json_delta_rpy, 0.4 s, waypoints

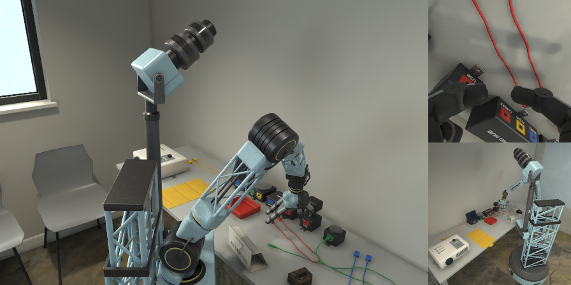R 554 353 885, 12 20 -97, -99 11 -10, 27, tips 0 -26 158, 30 125 157, 0 24 160, -30 122 160. Base. Camera 126 -955 1794, 3 93 -38, 100 -2 2

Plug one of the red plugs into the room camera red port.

{"arm": {"position": {"x": -64.4, "y": 57.4, "z": -7.6}, "rotation": {"roll": -3.8, "pitch": 6.3, "yaw": 21.0}, "thumb": {"thumb_x": 0.0, "thumb_y": 0.1, "thumb_z": 0.1}, "index": {"index_x": 0.0, "index_y": -0.5, "index_z": 0.2}, "middle": {"middle_x": 0.0, "middle_y": 0.1, "middle_z": -0.1}, "ring": {"ring_x": 0.0, "ring_y": 3.3, "ring_z": -3.1}}, "base": {"forward": -0.1, "left": 0.0, "turn_left": 0.0}}
